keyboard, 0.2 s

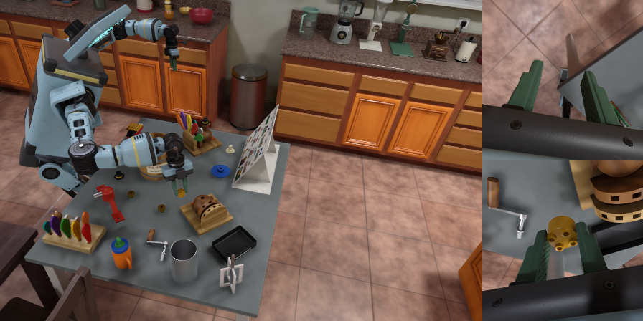R -176 1001 1021, 12 97 -20, 86 0 50, 31. L -341 917 1976, 0 100 0, 41 0 -91, 44. Base. Camera 1202, 4 63 78, 100 -7 0

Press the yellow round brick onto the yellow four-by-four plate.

R> a21 r19 w38 e4 x31
